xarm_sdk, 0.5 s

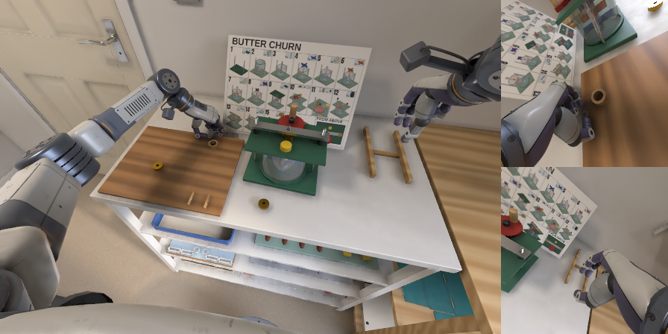R 531 -222 233, 0 0 -100, 100 -8 0, 36, tips 15 22 124, 23 72 126, 6 72 125, -10 41 66, -21 39 59. L 650 269 6, 0 0 -100, -31 95 0, 12, tips 17 -28 107, 18 -66 108, 6 -43 74, -10 -41 66, -21 -39 60. Base. Head 12 51. Camera 124 16 531, 62 13 -77, 21 -98 0
right.set_servo_cartesian([530.7, -222.4, 232.6, -180.0, -0.1, 85.4])
right.set_gripper_position(314)
right.move_thumb(14.9, 21.6, 124.5)
right.move_index(23.3, 72.0, 125.5)
right.move_middle(5.9, 72.2, 125.4)
right.move_ring(-9.7, 40.5, 65.9)
right.move_little(-21.1, 39.0, 59.3)
left.set_servo_cartesian([649.6, 268.5, 5.7, 180.0, 0.0, -162.0])
left.set_gripper_position(102)
left.move_thumb(17.4, -28.1, 106.6)
left.move_index(17.7, -65.7, 107.5)
left.move_middle(6.1, -43.5, 73.9)
left.move_ring(-9.5, -40.6, 66.4)
left.move_little(-21.2, -38.9, 59.7)
base.move(0.0, 0.0, 0.0)
head.move(11.9, 50.6)

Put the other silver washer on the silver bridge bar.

right.set_servo_cartesian([531.1, -222.1, 232.5, -179.9, -0.1, 85.4])
right.set_gripper_position(319)
right.move_thumb(15.0, 21.7, 124.5)
right.move_index(23.3, 72.1, 125.5)
right.move_middle(5.9, 72.3, 125.4)
right.move_ring(-9.7, 40.6, 66.0)
right.move_little(-20.9, 39.1, 58.6)
left.set_servo_cartesian([649.2, 269.3, 3.4, 179.8, -0.1, -162.0])
left.set_gripper_position(24)
left.move_thumb(17.5, -33.4, 106.6)
left.move_index(18.9, -56.6, 108.1)
left.move_middle(6.1, -43.5, 74.1)
left.move_ring(-9.5, -40.8, 65.9)
left.move_little(-21.1, -38.9, 59.8)
base.move(0.0, -0.1, 0.0)
